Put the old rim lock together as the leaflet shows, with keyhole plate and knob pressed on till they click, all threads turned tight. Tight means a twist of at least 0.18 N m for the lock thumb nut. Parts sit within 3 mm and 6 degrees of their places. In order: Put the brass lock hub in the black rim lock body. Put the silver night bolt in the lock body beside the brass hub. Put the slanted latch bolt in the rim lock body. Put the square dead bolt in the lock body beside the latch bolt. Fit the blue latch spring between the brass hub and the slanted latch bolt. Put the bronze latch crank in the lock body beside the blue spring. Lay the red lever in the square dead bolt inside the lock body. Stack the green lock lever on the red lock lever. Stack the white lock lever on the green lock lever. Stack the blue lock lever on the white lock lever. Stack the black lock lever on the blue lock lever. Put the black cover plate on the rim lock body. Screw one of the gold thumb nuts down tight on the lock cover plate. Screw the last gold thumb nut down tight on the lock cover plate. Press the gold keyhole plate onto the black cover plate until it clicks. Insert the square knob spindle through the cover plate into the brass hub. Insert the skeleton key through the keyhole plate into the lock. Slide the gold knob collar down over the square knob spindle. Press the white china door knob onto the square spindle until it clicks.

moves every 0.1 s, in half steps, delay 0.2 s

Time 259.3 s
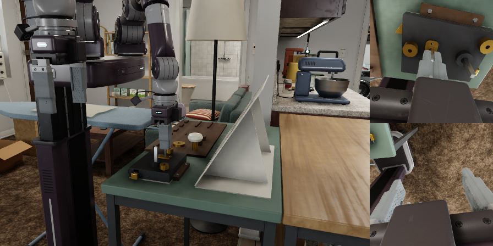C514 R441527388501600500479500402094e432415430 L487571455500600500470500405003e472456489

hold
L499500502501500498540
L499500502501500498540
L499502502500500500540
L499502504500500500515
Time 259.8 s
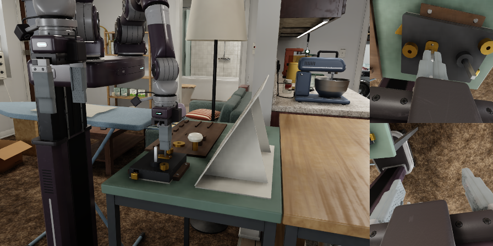C514 R441527388501600500479500402094e431415430 L488572455501600500470500405012e472456489

hold
hold
L499498502
L499490502
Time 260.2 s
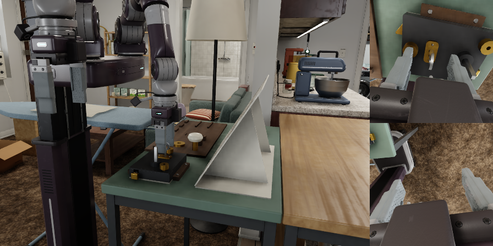C514 R441527388501600500479500402094e431415430 L487572455501600500470500405057e472456489

L498476506
L501460513
L506456531
L509466555
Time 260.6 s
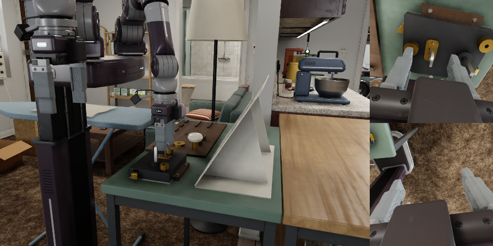C514 R441527388501600500479500402094e432415430 L487569456501600500470500405057e471454490

L514482581
L520496604
L524512619
L525530624
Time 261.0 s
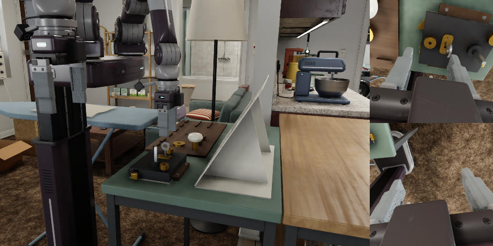C514 R441527388501600500479500402094e432415430 L489562466501600499470500405057e473444496

L521544614
L518554597
L513550570502500501500
L506534543
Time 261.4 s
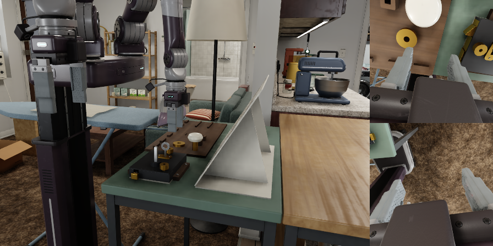C514 R441527388501600500479500402094e431415430 L494567490501600499470499405057e483443504

L505518520
L502508507
hold
hold
